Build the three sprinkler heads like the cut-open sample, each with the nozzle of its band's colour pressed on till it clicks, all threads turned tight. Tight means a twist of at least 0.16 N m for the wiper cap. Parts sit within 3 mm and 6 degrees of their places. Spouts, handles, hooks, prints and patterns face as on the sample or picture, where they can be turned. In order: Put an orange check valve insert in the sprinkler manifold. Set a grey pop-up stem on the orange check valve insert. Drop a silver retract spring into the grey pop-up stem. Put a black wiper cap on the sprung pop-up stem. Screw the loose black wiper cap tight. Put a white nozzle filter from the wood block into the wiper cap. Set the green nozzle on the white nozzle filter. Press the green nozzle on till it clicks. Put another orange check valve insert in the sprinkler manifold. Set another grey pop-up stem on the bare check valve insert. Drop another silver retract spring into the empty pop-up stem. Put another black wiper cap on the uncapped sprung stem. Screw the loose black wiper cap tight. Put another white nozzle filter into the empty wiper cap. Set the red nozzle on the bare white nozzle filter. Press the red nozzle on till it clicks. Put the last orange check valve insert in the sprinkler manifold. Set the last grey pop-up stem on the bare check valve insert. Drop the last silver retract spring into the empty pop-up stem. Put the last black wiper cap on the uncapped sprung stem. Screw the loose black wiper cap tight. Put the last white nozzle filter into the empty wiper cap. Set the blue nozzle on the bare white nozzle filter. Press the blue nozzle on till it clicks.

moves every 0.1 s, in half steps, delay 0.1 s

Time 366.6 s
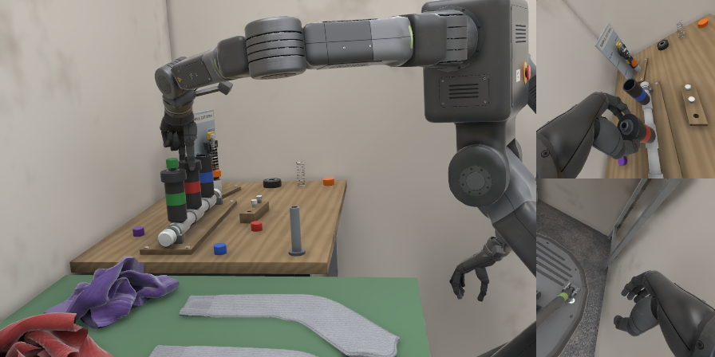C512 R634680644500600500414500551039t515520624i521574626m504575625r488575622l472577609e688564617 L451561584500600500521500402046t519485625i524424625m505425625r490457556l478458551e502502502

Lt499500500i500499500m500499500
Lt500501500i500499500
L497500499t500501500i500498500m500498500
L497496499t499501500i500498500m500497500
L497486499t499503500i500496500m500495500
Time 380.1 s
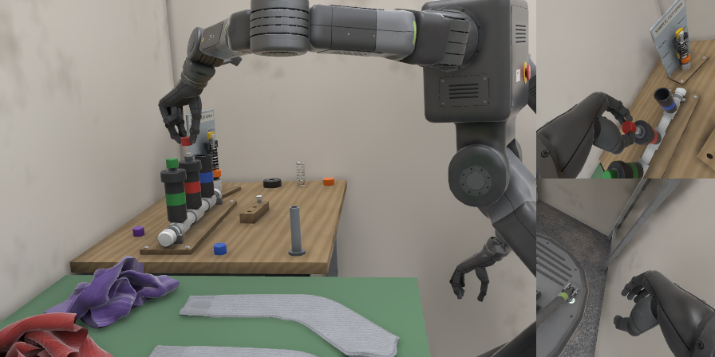C512 R634680644500600500414500551039t515520624i521574626m504575625r488575622l472577609e688564617 L451546584500600500577500436018t515470624i523438626m506437625r490458556l478458551e504493498

L500520500
L500520500
L500522500e501500497
L498522501e499498498
L496520502
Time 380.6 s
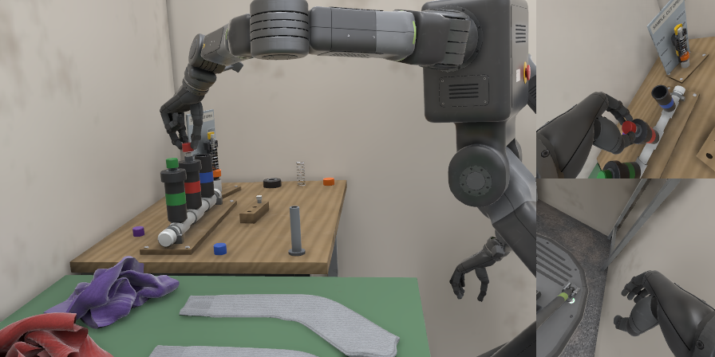C512 R634680644500600500414500551039t515520624i521574626m504575625r488575622l472577609e688564617 L452550584500600500577500436018t515470624i523438626m506437625r490458556l478458551e504494498

L496520500
Lt500487497r500499499
hold
L497502499
hold
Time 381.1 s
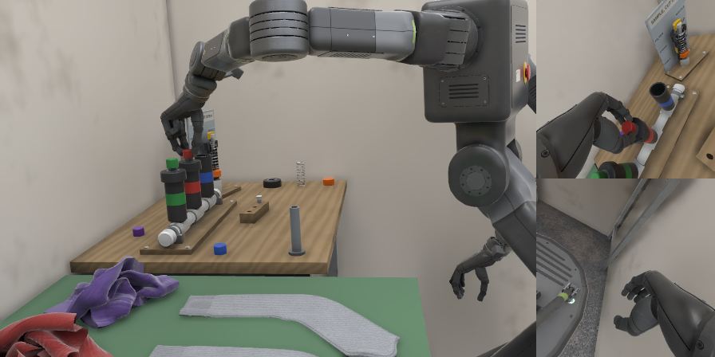C512 R634680644500600500414500551039t515520624i521574626m504575625r488575622l472577609e688564617 L452554584500600500577500436018t515471624i523438625m506437625r490457556l478458551e503494498

hold
L497502499500502500500t500493498i500504499m500503499
Lt501500500i500500501m500501500
L497502499500504500500t500501500i500499500m500499500
Lt500501500i499498500m500498500
Lt500502500i500498499m500497500
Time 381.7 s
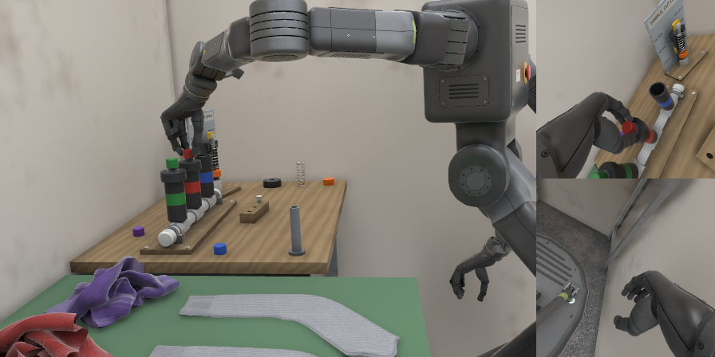C512 R634680644500600500414500551039t515520624i521574626m504575625r488575622l472577609e688564617 L452554584500600500576500435020t515472624i524438626m506436625r490457556l478458551e503494498

L496496500500498500500t500503500i500497500m500497500
L496480500t500506500i500492500m500494500r500501504l500501502
L494464501500496500500t500504500i500493500m500496500l501502505
L482470509m500497500r500502507l500501504
L470486520501498497500
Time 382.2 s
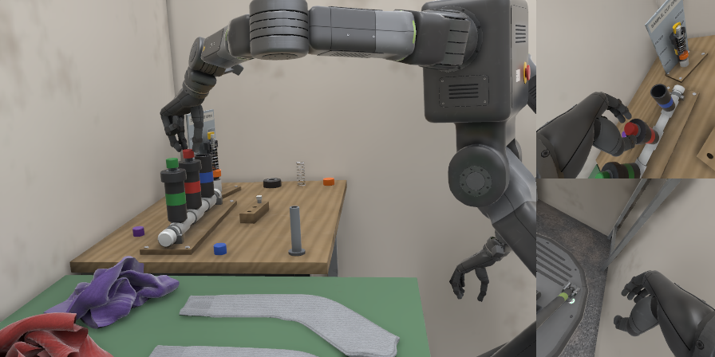C512 R634680644500600500414500551039t515520624i521574626m504575625r488575622l472577609e688564617 L452550584499600500576500436032t514477624i523430626m506430625r490458559l478460553e504493498

L468504521t501500500r500499503l500500502
L478514514r500500502
L488522504r500500502
L494522501r500501502l500500502
L497526499
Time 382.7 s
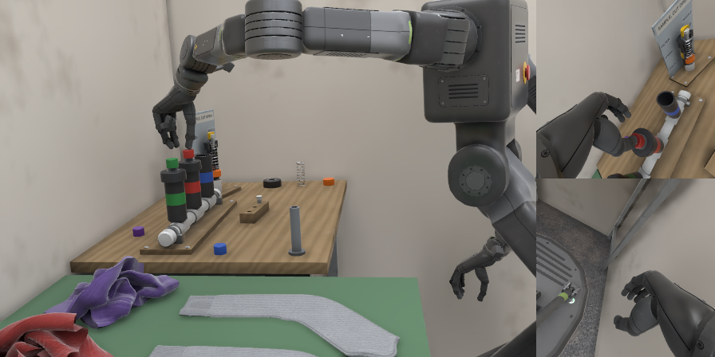C512 R634680644500600500414500551039t515520624i521574626m504575625r488575622l472577609e688564617 L447550588501600500577500436034t515478624i524429626m506429625r490459564l478460557e502494503

L496534497
L496538497t500499500l501500501
L495542496
L497544495
Lt501498501l500501501
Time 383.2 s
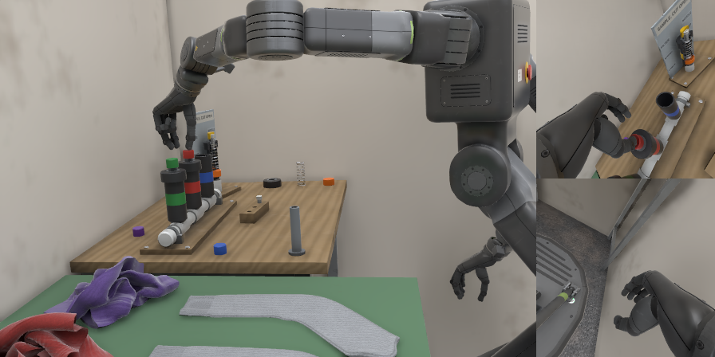C512 R634680644500600500414500551039t515520624i521574626m504575625r488575622l472577609e688564617 L447551588500600500577500436035t514479624i524429626m506429625r490460566l478460559e501494504

Lt502498501
Lt502498501
hold
L496536493t503505501i500494500m500493500
L496524493t503506502e503498489
L496510493t503507502i500495500e507492483
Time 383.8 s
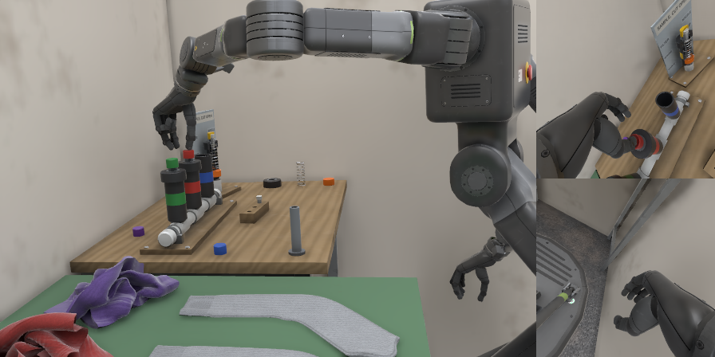C512 R634680644500600500414500551039t515520624i521574626m504575625r488575622l472577609e688564617 L447551588501600500577499436039t514479624i524425626m506425625r490460566l478461560e501494505

L497492495t502507501
L507476501502502504500t502507501
L520462517502504504500t501505500
L543466538501506502500t499499499
L565484563500506500500
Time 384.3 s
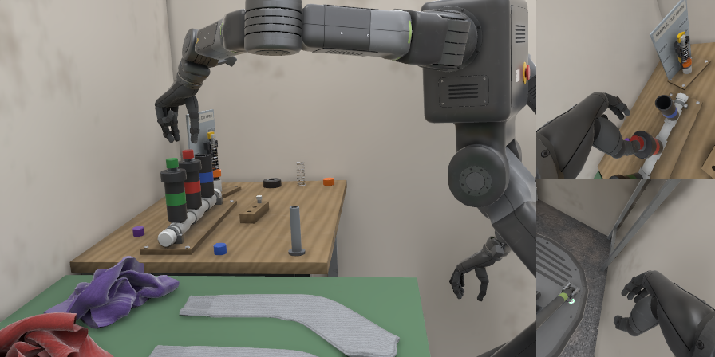C512 R634680644500600500414500551039t515520624i521574626m504575625r488575622l472577609e688564617 L449546590500600500576500435050t517487625i524422626m506422625r490460566l478461560e502492504

L579502576500508500500e492486532
L584514582502508499500t499499500e490486541
L583520580502508499500
L582526579500508500500
L581526577500510500500
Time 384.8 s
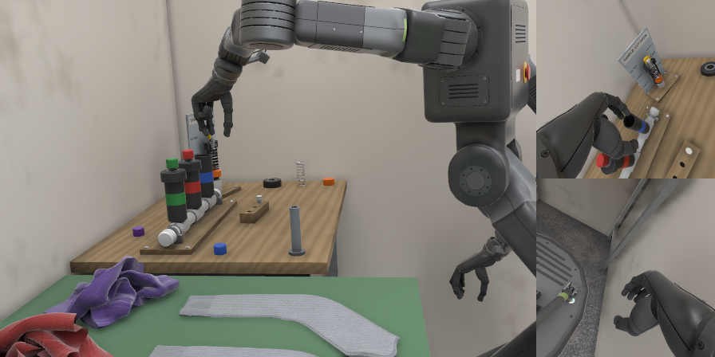C512 R634680644500600500414500551039t515520624i521574626m504575625r488575622l472577609e688564617 L469547608500600500572500430047t515484624i524422626m506422625r490460566l478461560e499489512

L581530577499510498500e490502566
L581532577501508497500e494504574
L581536577500508500500e496504582
L580536575500508500500
L580538575500510500500
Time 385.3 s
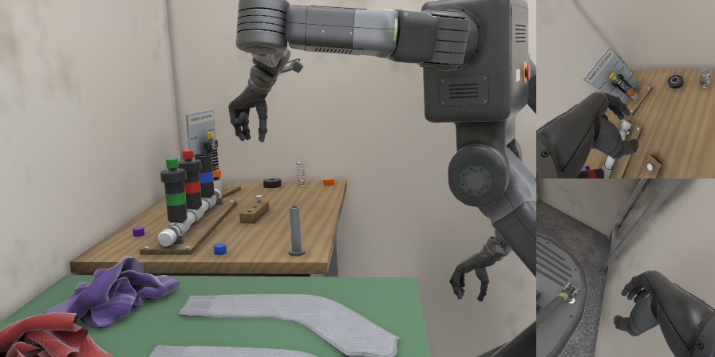C512 R634680644500600500414500551039t515520624i521574626m504575625r488575622l472577609e688564617 L490554627500600500566500425047t515484625i524422626m506422625r490460566l478461560e497491529

L580540575502510499500
L580540575502508499500e512520591
L579542576500508500500e517522593
L578542574500508500500e525526598
L578546574500508500500e529530593
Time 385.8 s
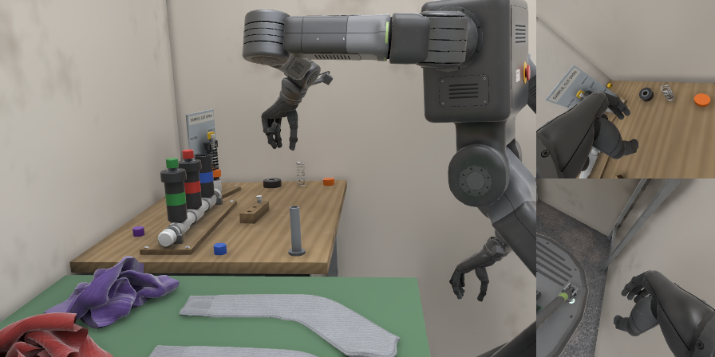C512 R634680644500600500414500551039t515520624i521574626m504575625r488575622l472577609e688564617 L510564646500600500560500420047t515484625i524422626m506422625r490460566l478461560e499496551

L577548573502508499500e535532592
L577550573500510500500e541536591
L576552571500510500500e548540586
L572556568500508500500
L565558563502508499500e552572563
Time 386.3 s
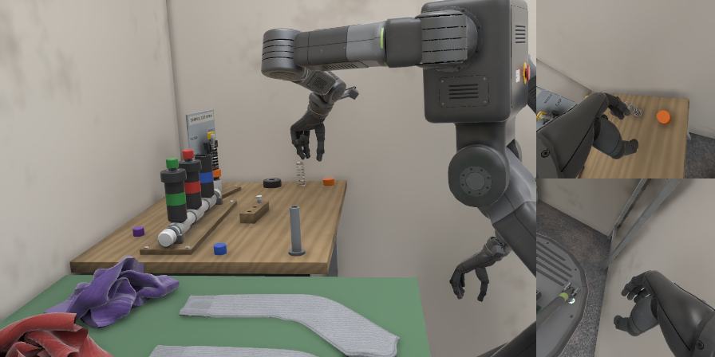C512 R634680644500600500414500551039t515520624i521574626m504575625r488575622l472577609e688564617 L530576664500600499554499416047t515484625i524422626m506422625r490460566l478461560e508504572

L552558547502506499500e543586543
L535550531502504499500e535584524
L516536517e524558512
hold
L498506501500502500500
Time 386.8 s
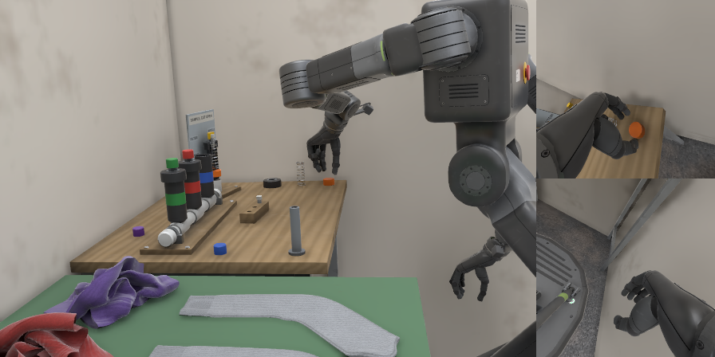C512 R634680644500600500414500551039t515520624i521574626m504575625r488575622l472577609e688564617 L540588673500600500551499414047t515484625i524422626m506422625r490460566l478461560e517521582

hold
hold
L499512498502502499500t500497500i500503500m500503500e505520497
L499526498502506499500t500495500i500505500m500505500e510540493
L499534498500504500500t500495500i500505500e512546493
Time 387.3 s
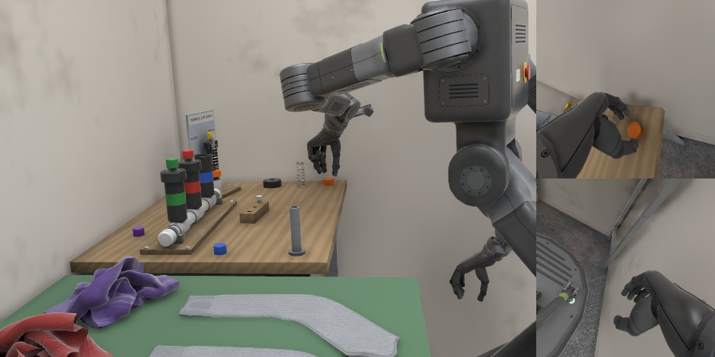C512 R634680644500600500414500551039t515520624i521574626m504575625r488575622l472577609e688564617 L540589673501600500550500413044t515483625i524424626m506423625r490460566l478461560e517523581

L497528499t500495500i500505500m500505500e512534498
L497518499t500496500i500505500m500505500e512528501
L497508499500498500500t500496500i500506500m500505500e511522499
Lt500495500i500506500m500505500e511520499
L497502499500498500500t500495500i500506500m500505500
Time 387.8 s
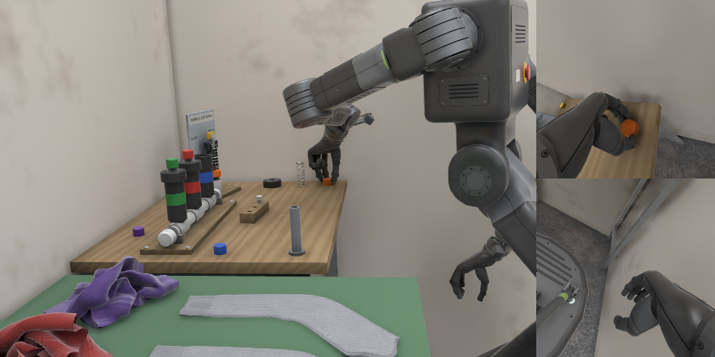C512 R634680644500600500414500551039t515520624i521574626m504575625r488575622l472577609e688564617 L540594673500600500549500413030t515477625i524432626m506431625r490460566l478461560e519532579

L497502499502498499500t500500499i500501500m500502500e509518500
L497500499500498500500t500494498i500503499m500501499l501500499e509518500
L497490499500498500500t501487497i499505498m500503498r500500497l501500497
L495474498t501483497i499508498m500505498
L487456493t502485497m500506498r500500497l501500497
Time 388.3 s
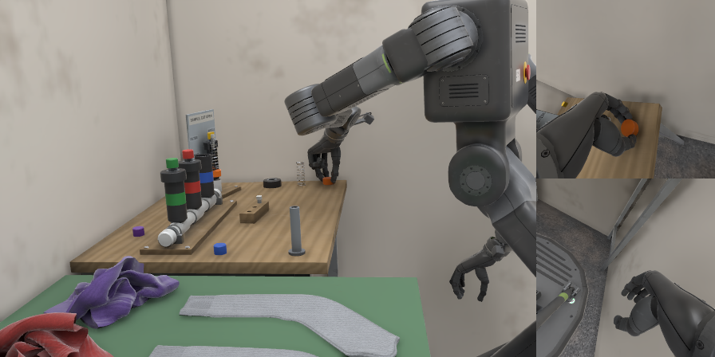C512 R634680644500600500414500551039t515520624i521574626m504575625r488575622l472577609e688564617 L540593673500600500550500414026t515475624i524434626m506433625r490460564l479461558e521535579

L474444480r500500497l501499497
L452434464m500507498
L431430451r500500497l500500498
L417432442r500499497l500500498e444458437
L414440437e447458431
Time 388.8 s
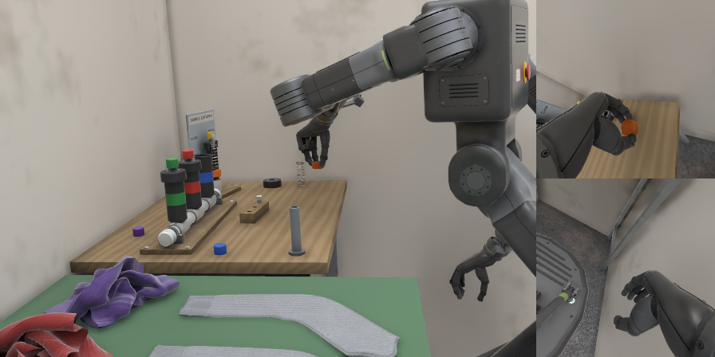C512 R634680644500600500414500551039t515520624i521574626m504575625r488575622l472577609e688564617 L530578666500600500551500414026t515474624i524434626m506433625r490460560l479461554e513529572

L411446434e455462427
L410448432r500499498l500499498e460466424
L408452433e466468423
L408456433e471470425
L405456432r499499499l500499499e477468426
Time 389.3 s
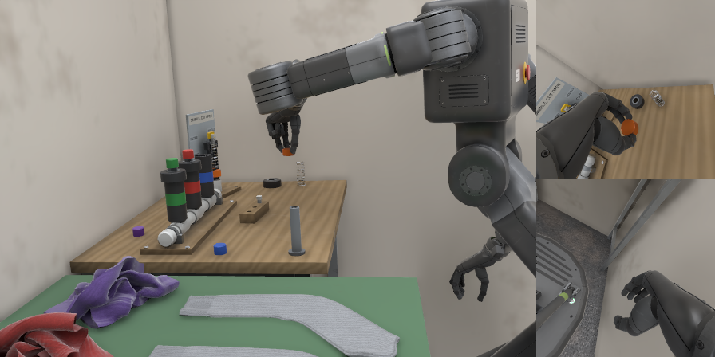C512 R634680644500600500414500551039t515520624i521574626m504575625r488575622l472577609e688564617 L509566650500600500551500414026t515474624i524434626m506433625r490458557l478459551e502520553

L407462431e481472426
L404462431
L404466431
L404468431
L404470431
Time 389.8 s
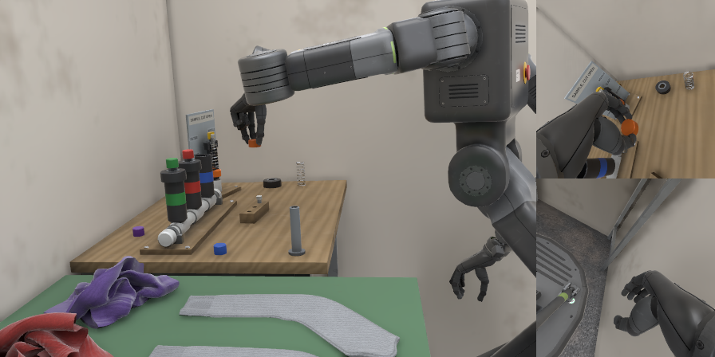C512 R634680644500600500414500551039t515520624i521574626m504575625r488575622l472577609e688564617 L486556633500600500550500414026t515474624i524434626m506433625r490458556l478459551e497514534

L402474430
L402480430e501480447
L406490430i498509498
L414500435
L435514453
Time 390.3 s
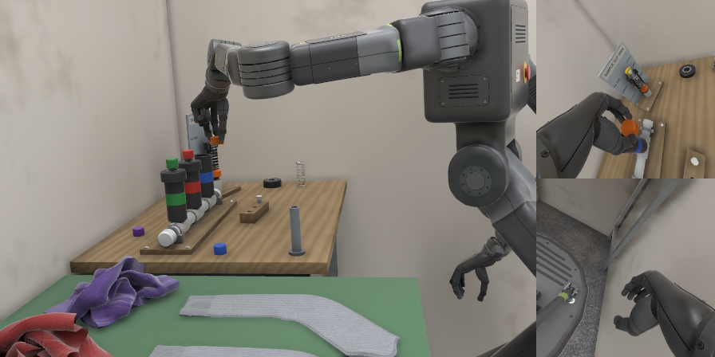C512 R634680644500600500414500551039t515520624i521574626m504575625r488575622l472577609e688564617 L464551616500600500550500414026t515474624i524434626m506433625r490458556l478459551e497510521

L457524471
L477520487
hold
hold
hold
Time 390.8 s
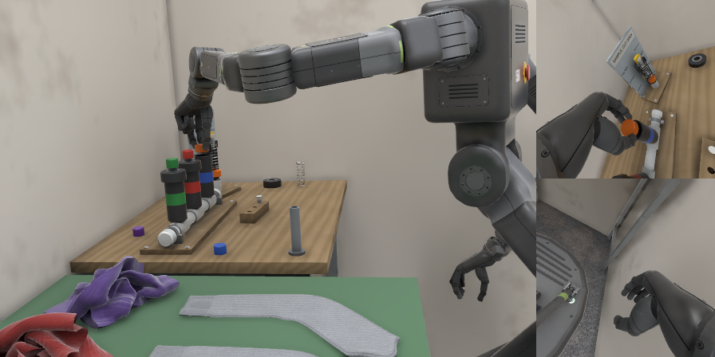C512 R634680644500600500414500551039t515520624i521574626m504575625r488575622l472577609e688564617 L456554611500600500551500414026t515474624i524434626m506433625r490458556l478459551e498512518

hold
L497506499502500499500
L497512499
L497518499
L497516499
L497512499
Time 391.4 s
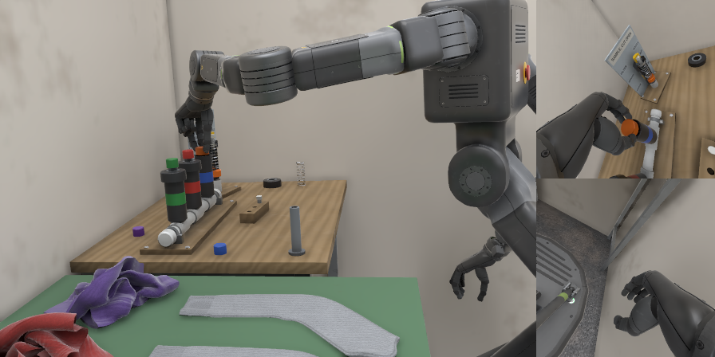C512 R634680644500600500414500551039t515520624i521574626m504575625r488575622l472577609e688564617 L456557611500600501551500414026t515474624i524434626m506433625r490458556l478459551e498513518

hold
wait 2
Lt501493499i499505499m500503499
L497502499501502497500t500501500i500501500m500501500
L497500499501504497500i500499500m500499500
Lt500501500i500498500m500498500
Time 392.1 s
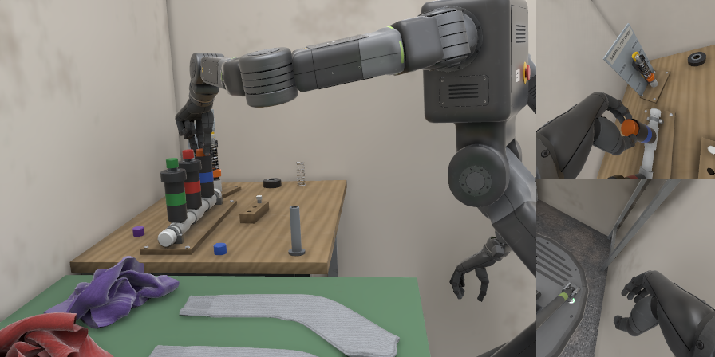C512 R634680644500600500414500551039t515520624i521574626m504575625r488575622l472577609e688564617 L457558610501600501550500414027t515476625i524433626m506433625r490458556l478459551e498514518

Lt500501500i500497500m500497500
L496498500t500502500i500497500m500497500
L496498500500498500500t500506500i500492500m500493500r500500503l500501503
Lt500505500i500494499m500495500r500501504
Lt500503500r501503504l501502506
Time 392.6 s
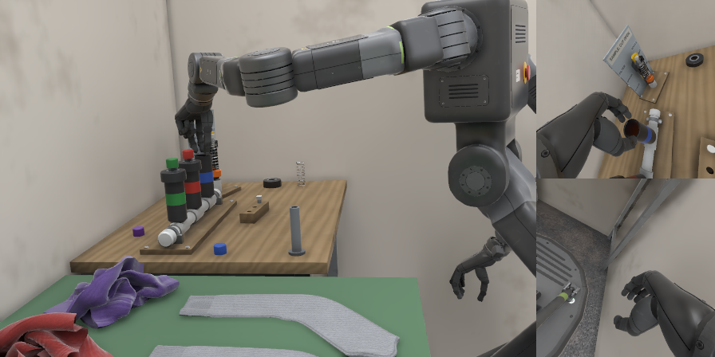C512 R634680644500600500414500551039t515520624i521574626m504575625r488575622l472577609e688564617 L457557611501600501549500413035t515479625i524428626m506428625r490458557l478459551e498514518

L497502499r500501505
Lr500501505l500500503
Lr500500504l500500502
Ll500500502e503520501
Lr500500502e506536503
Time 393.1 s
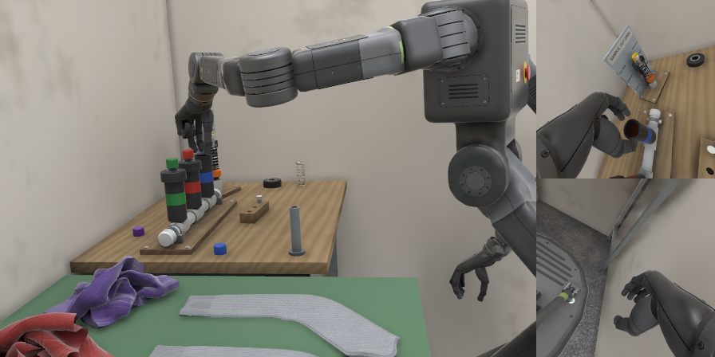C512 R634680644500600500414500551039t515520624i521574626m504575625r488575622l472577609e688564617 L457557611501600501550500413042t515482625i524424625m506425625r490460564l478460558e498514518

Lr500500501l501500501e509548509
Le509542509
Le509546513
Le509540513
hold
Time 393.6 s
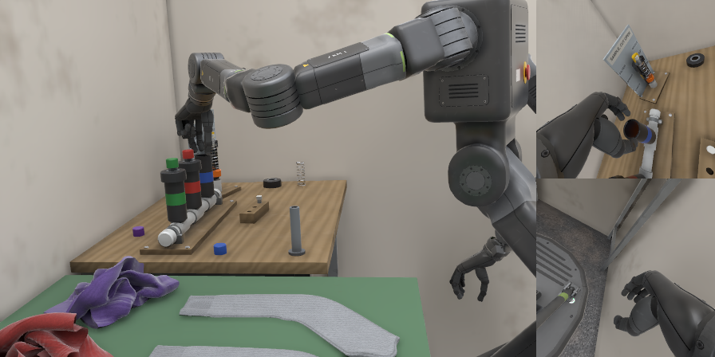C512 R634680644500600500414500551039t515520624i521574626m504575625r488575622l472577609e688564617 L457557611501600501550500413042t515482625i524424625m506425625r490460566l479461559e500524520

hold
hold
hold
L497498499t500499500m500501500
L497490499t500495500i500505500m500505500
L500480496499502503500
